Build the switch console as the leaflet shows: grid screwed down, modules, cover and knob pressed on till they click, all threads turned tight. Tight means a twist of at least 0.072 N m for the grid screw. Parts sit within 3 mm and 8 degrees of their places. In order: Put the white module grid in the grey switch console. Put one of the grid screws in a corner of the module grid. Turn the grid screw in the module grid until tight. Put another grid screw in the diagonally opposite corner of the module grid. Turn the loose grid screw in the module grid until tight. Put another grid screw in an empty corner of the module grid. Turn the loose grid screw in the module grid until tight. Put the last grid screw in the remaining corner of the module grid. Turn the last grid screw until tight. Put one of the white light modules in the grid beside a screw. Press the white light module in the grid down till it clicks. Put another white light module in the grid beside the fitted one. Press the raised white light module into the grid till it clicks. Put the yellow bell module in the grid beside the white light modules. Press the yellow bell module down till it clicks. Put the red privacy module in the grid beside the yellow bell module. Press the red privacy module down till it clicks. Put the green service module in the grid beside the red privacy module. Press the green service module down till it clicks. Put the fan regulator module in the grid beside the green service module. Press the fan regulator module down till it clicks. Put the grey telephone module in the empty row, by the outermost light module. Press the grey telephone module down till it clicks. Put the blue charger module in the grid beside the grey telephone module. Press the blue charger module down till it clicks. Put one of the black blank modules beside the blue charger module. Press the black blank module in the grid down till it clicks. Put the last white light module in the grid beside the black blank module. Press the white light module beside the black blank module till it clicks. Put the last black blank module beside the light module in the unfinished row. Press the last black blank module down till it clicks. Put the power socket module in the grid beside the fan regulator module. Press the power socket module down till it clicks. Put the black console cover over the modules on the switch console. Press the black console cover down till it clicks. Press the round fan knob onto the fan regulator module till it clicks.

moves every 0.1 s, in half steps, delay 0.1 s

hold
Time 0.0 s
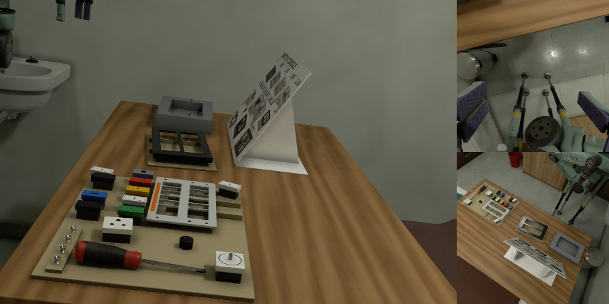C517 R397545644500600500480500402120e358520571

Re510506499
Re526516495
hold
Re514508497
hold
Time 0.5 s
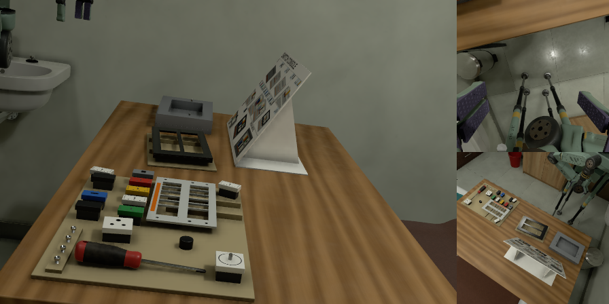C517 R397545644500600500480500402120e362522570

hold
hold
B502499500
B507495499
B515489498
B525483496
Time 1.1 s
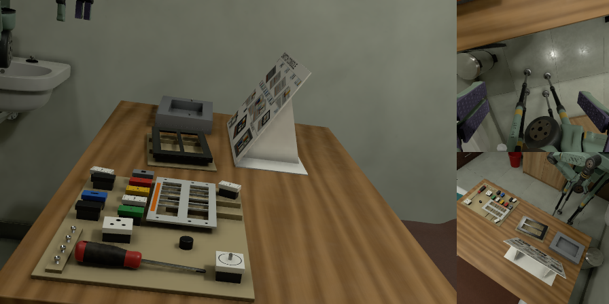C517 R399544642500600500480500402120e364523567

B534478495
B541472494
B547468494
B551465493
B555463493
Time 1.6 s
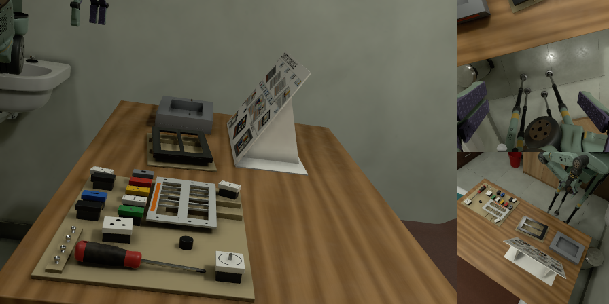C517 R415545622500600500478500402120e381523547

B556462492
B558461492
B557461492
B555462493
B550465493
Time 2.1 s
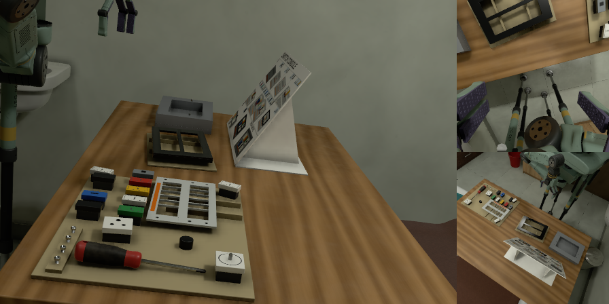C517 R440545592500600500475500403120e403523518

B545470493
B539474494
B532478496
B524483497
B515490498
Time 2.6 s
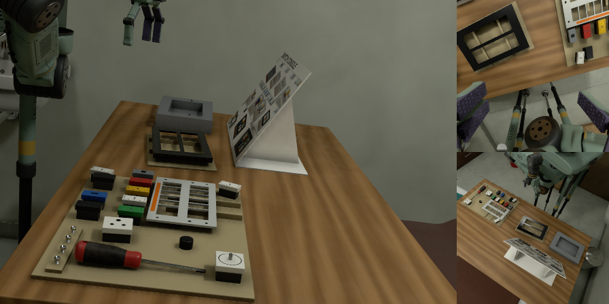C517 R456545571500600501474500404120e416523499

hold
hold
hold
hold
hold
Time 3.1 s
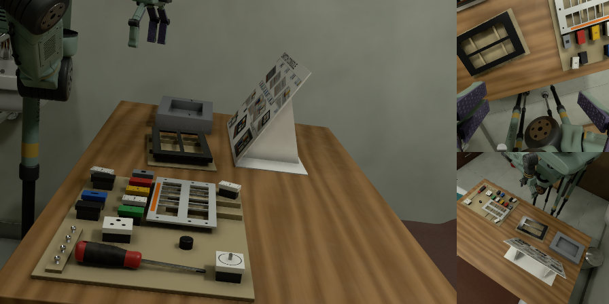C517 R458544569500600500473500404120e417523498

hold
hold
R506508485500502500460
R514518468500504500460
R524528447500516500460
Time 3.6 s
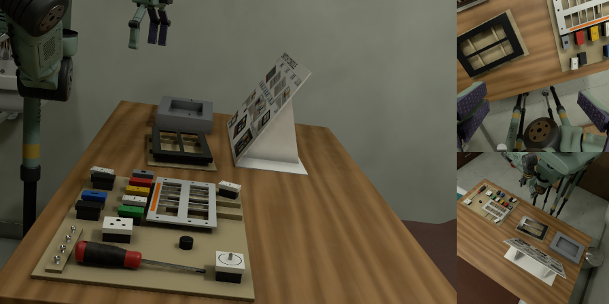C517 R459546566500600500472500404115e417525496

R533536431500528500460
R542546414500542500460e455536475
R545552404500548500460e450534477
R547556397499552498460e451532481
R548554399497552499460e456522488
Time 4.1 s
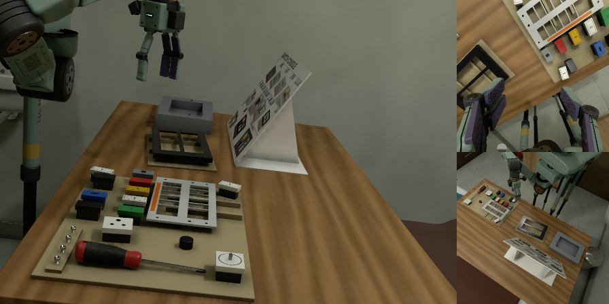C517 R470559543499600501440500420072e407534490

R547554397497554499464e448496501
R547554397497554499500e459492504
R546554395497552499500e477502500
R549558396499552498500e494514494
R548558401499552498500
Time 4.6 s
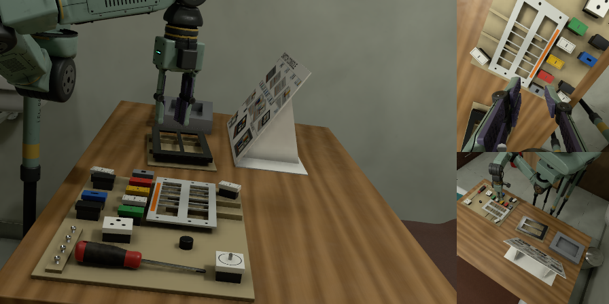C517 R482573517499600501410499457036e400536490

R545562404497552497500
R539564417497548497500
R532562434497540499500
R524556454497528499500
R515552469497516499500
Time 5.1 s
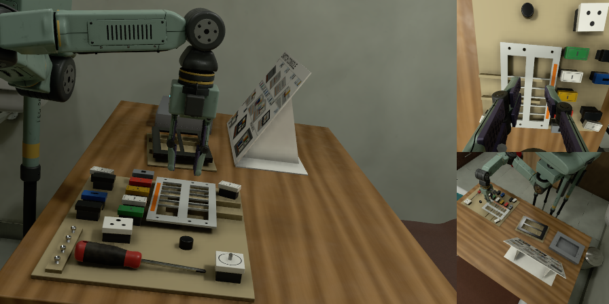C517 R491590497499600500400499494036e403542487

R508538487499506498500
R504526494499502498500
R502512499
hold
hold
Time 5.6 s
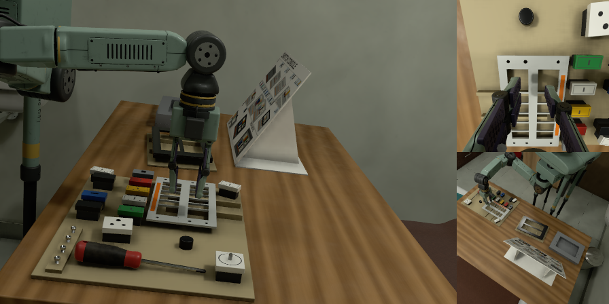C517 R492596495500600500400500497036e403544486

R500516500
R500530500
R500536500
R500532500
R498530501
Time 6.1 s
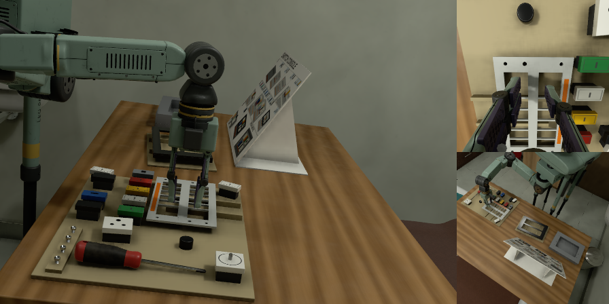C517 R492602495500600500400500497036e403547486

R500526500
R500518500
R500512500
R498508501
R500504500
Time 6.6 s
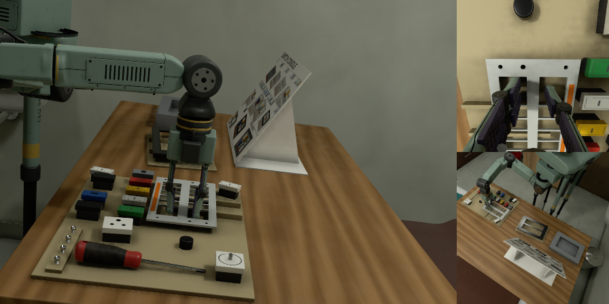C517 R492607495500600500400500497036e402550485

R500502500
R500500500500502500472
hold
hold
hold
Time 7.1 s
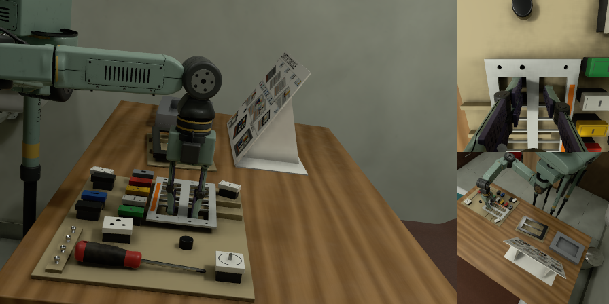C517 R492607495500600500400500498025e402550485

hold
hold
hold
hold
hold
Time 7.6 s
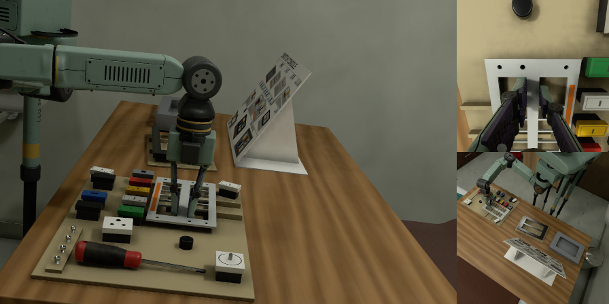C517 R492607495500600500400500498018e402550485

hold
R500482500
R500460500
R499432509
R500418523
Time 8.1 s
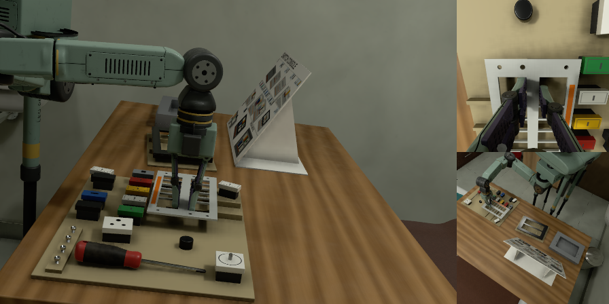C517 R492599495500600500400500498017e402546486

R497424558
R495440595
R493464621
R491484628e524466515
R491496632e535482509
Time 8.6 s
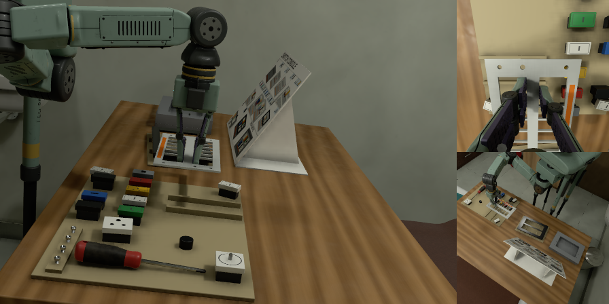C517 R490586520500600499400500498017e406536490

R491498628e549506502
R494500629e559502505
R492502630e571504509
R491500632e584504516
R492502630e589500524
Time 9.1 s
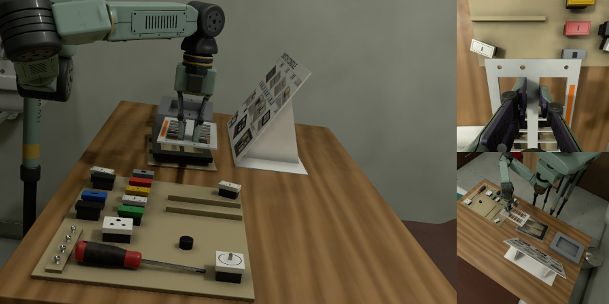C517 R488586554500600499400500498017e423535493

R491502628e598504532
R492500630e605504542
R494500629e611510551
R492500632e612504567
R492500630e611512578
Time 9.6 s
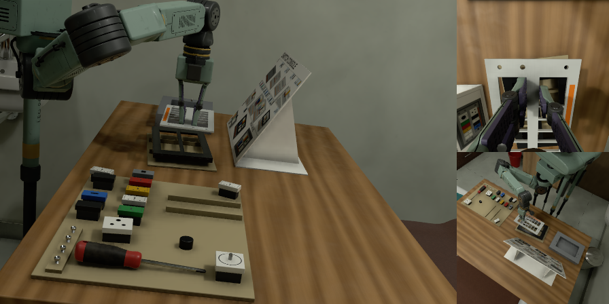C517 R486586587500600499400500498017e451535506

R492500630e600500588
R493500627504500499500e594510595
R492500630e585506606
R492500632e571494613
R492500632e565500621
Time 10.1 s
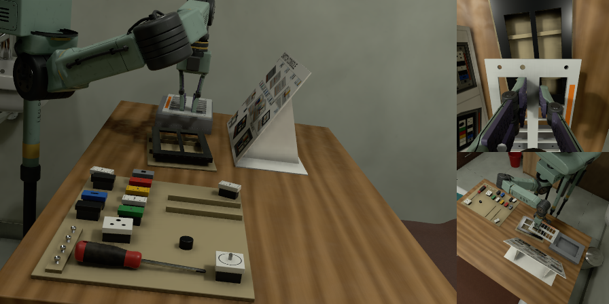C517 R484586621500600499400500498017e475535533

R492500630e560516625
R492502630e546512626
R493502627e528498624
R492504625e516496621
R495514614
